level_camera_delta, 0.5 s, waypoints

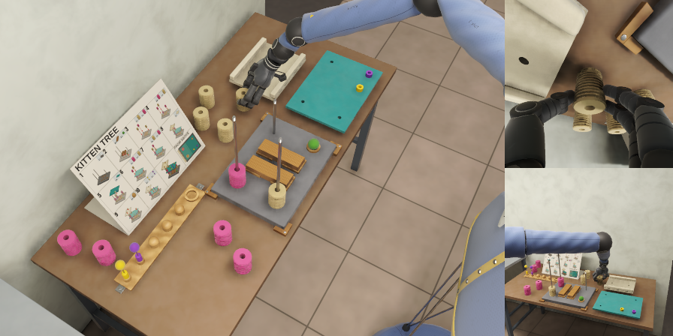R -41 1434 1302, -50 86 0, -2 -1 -100, 45, tips 0 -34 176, 15 32 178, -15 34 178. Base. Camera 1501, -1 83 56, 100 1 0

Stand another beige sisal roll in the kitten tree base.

R510413487500500500484t500527491i500478494m500476494 B500500500
